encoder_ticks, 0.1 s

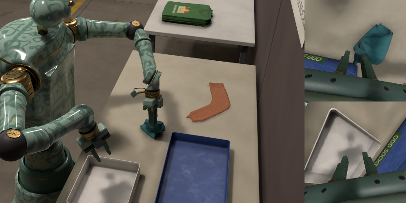R joints 103 72 -111 142 -139 77 -81, 373 -241 146, 30 15 -94, 65 69 32, 36. L joints 93 32 -107 97 101 -63 72, 506 86 79, 12 -28 -95, 21 95 -25, 28. Torso joints 323. Base. Camera 737 -1333 1200, -14 81 -57, 98 19 4
3217,2863,788,3663,472,2929,1121,36,3109,2407,830,3146,3199,1332,2871,28,323,0,0,2048

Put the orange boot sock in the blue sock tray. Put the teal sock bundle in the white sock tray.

3217,2863,788,3663,472,2929,1121,36,3139,2404,846,3133,3252,1299,2858,28,323,0,0,2048
